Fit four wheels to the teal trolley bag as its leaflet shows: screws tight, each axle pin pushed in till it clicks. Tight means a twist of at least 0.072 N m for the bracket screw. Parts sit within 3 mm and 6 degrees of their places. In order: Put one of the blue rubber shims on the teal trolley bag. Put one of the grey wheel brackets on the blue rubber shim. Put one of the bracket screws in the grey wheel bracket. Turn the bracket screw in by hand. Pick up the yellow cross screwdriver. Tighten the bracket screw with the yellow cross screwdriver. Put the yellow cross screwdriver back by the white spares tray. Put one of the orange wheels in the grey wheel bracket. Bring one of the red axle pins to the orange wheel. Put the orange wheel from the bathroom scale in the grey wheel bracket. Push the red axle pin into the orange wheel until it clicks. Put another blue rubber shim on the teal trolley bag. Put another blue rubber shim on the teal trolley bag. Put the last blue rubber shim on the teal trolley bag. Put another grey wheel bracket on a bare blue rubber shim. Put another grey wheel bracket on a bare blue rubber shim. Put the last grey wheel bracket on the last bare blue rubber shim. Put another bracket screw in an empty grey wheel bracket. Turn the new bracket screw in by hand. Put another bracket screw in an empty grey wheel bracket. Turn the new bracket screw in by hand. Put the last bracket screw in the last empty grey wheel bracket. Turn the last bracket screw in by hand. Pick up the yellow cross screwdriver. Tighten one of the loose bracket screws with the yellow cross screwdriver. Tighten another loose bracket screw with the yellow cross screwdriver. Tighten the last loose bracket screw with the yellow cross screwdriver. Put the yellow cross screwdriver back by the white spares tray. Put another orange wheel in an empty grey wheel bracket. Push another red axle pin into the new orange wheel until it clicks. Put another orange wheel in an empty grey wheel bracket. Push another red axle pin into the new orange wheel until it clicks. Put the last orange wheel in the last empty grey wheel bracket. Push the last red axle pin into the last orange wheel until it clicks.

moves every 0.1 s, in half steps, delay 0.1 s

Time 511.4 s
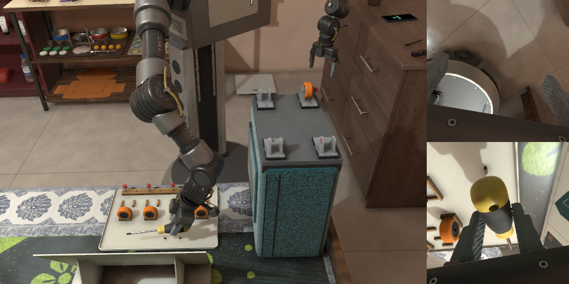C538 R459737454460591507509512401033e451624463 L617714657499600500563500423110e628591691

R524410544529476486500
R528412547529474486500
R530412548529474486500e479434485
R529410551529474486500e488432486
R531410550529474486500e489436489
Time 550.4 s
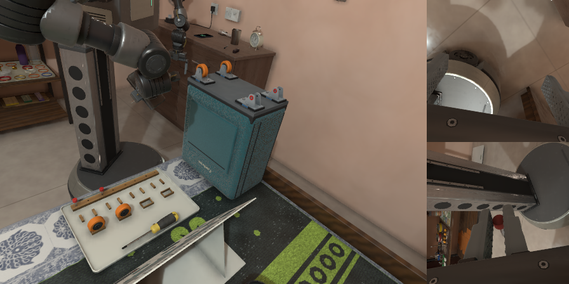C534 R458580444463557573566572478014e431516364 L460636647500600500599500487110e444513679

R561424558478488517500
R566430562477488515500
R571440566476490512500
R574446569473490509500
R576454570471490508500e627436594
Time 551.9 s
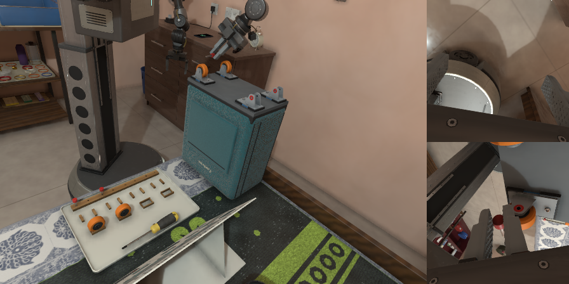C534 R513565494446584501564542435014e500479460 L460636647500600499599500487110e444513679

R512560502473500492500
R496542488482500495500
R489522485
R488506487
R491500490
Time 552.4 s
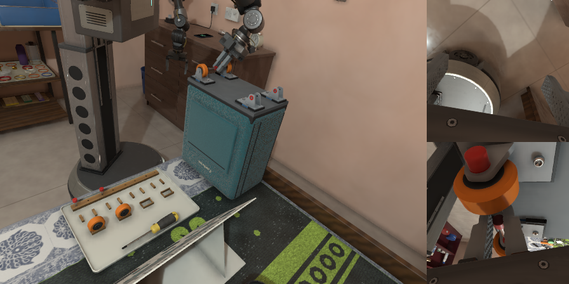C534 R514574494449585490565530430014e501484467 L460636647500600499599500487110e444513679

R492500493500500500500
hold
hold
hold
R496500494501502498500
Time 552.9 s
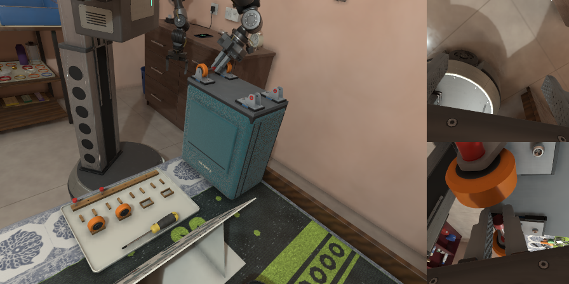C534 R513574493449586490565530430014e501484465 L460636647500600499599500487110e444513679

R491500490501502496500
R493500491
hold
hold
hold
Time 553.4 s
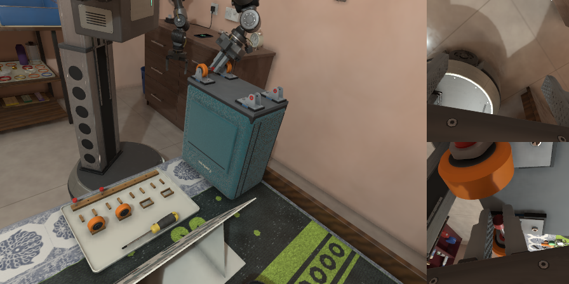C534 R512574491451586491565530430014e501483461 L460636647500600499599500487110e444513679

R495500496501500498500
R490500492
R488500487503502499500
R486500486
hold
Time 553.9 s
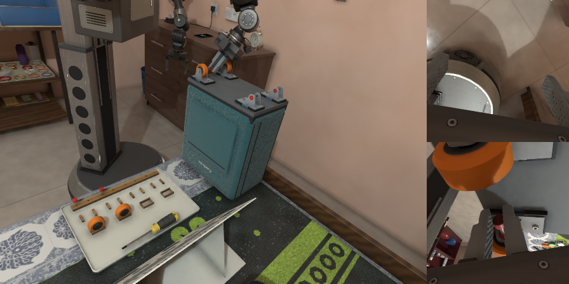C534 R509575489451587492565530430014e501483456 L460636647500600499599500487110e444513679

R495500496
hold
hold
R490500492
R482500485
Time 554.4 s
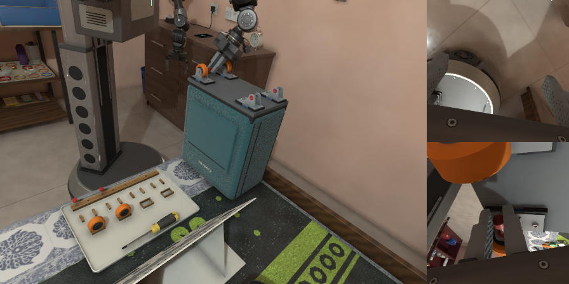C534 R508575488451587492565530430014e501483454 L460636647500600499599500487110e444513679

R475500475
R471500474
R475500475
hold
R496500494
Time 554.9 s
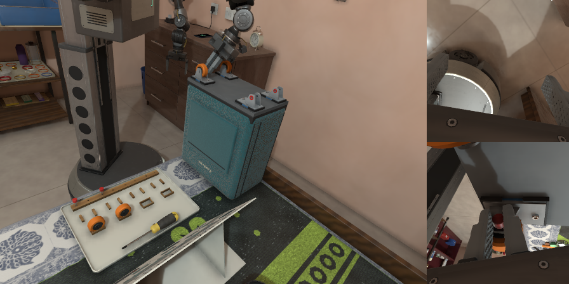C534 R505574485452587493565530430014e501482447 L460636647500600499599500487110e444513679

R502502501
hold
R501502503
hold
hold
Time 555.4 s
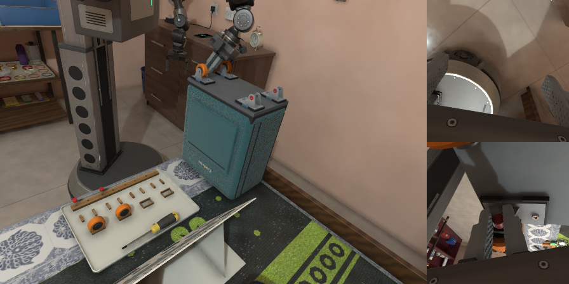C534 R505575485451587492565530430014e501482449 L460636647500600499599500487110e445513679

R502500501500500500512
hold
hold
hold
R504490501
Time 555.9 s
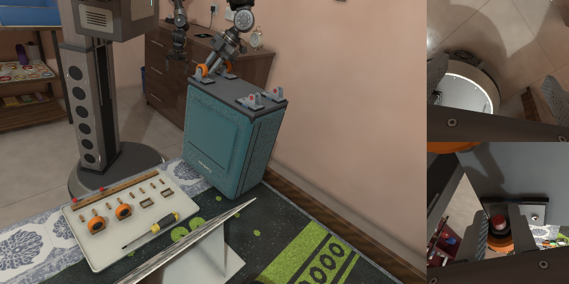C534 R505575485451587492565530430026e501482450 L460636647500600499599500487110e444513679

R514472503
R518454503
R512444502e481450516
R504452500e480450512
R498474499e487470506
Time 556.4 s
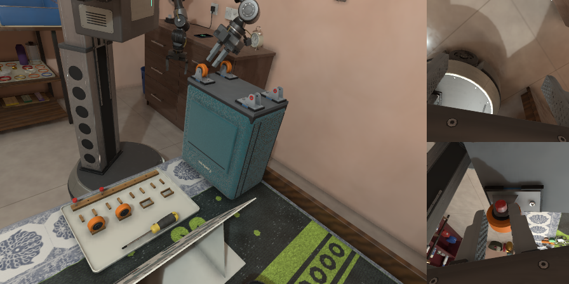C534 R508564486451587492565530430026e498474453 L460636647500600499599500487110e445513679

hold
hold
hold
R501500498
R498500495 L497500501 B500500502
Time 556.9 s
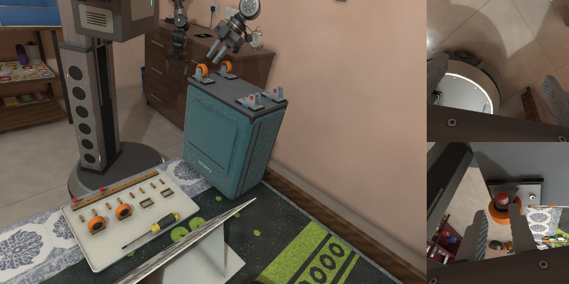C534 R508564486451587492565530430026e498473453 L460636647500600499599500487110e444513679

R497500492500502500500 L495500502 B500500507
R497500492 L487500506500498500500 B500500513
R497500490500502500500 L482500508500496500500 B500500517
R494500487500504500500 L480500507500496500500 B500500519
R492500482500506500500 L485500505500496500500 B500500519
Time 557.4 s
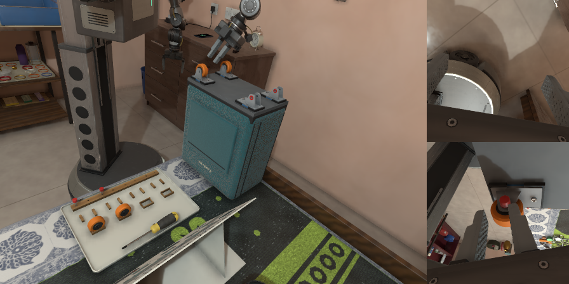C534 R509564489451587490567530432026e501473454 L450636651500600499600500495110e436512680

R492500477500506500500 L491498501 B500500518
R492500476500506500500 L498498499 B500500516
R493500478500506500500 L505500498 B500500513
R493500480500506500500 L510500497500502500500 B500500509
R494500483 L515500495500504500500
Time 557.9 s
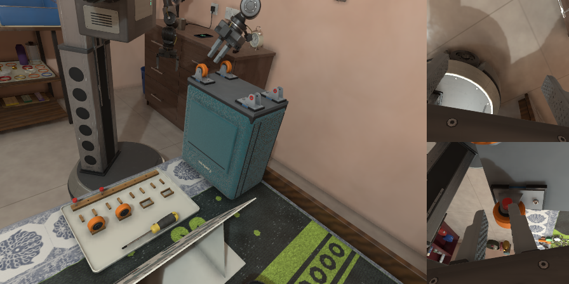C534 R509564489451587490567530431026e504473452 L444636653500600499600500500110e427512682

R496500483500504500500 L517498494500504500500
R497498486 L517500494500504500500
R497498490500504500500 L512500496
hold
R498500499500500500500
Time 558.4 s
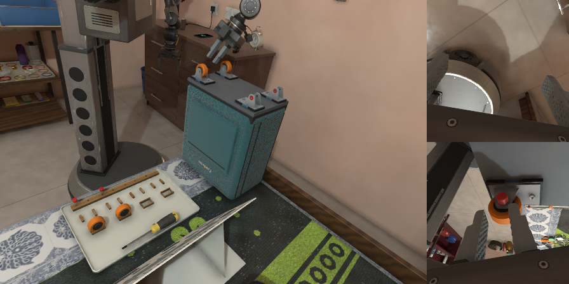C534 R508564486451587492565530430026e504473448 L447636652500600499600500497110e429513682

hold
hold
R500498494500500500508
R502484468
R500472438
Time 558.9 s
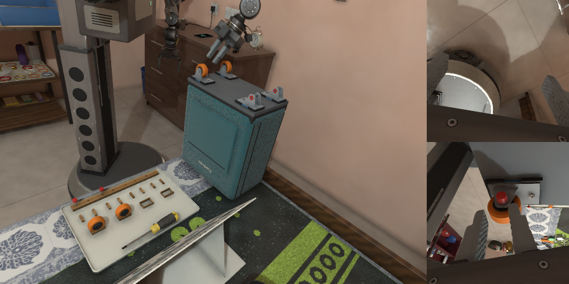C534 R508562482451587492565530430034e503472446 L447636652500600499600500497110e429513682

R494478410
R485496394
R478518391501500496500
R472532395505500491500
R467544403508500486500
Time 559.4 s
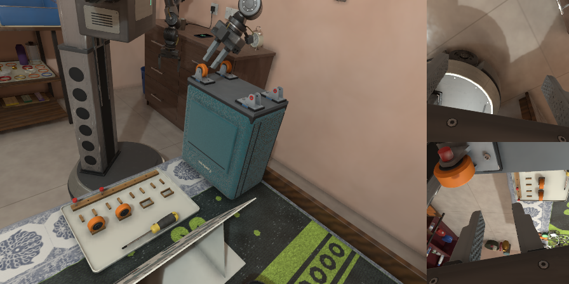C534 R503564457455589494566529431034e496469425 L447636652500600499600500497110e429513682

R463552406509502482500
R460560414509502482500e448546379
R460564420509502482500e443554386
R457568423507502481500e438558394
R455572427507502481500e431572396
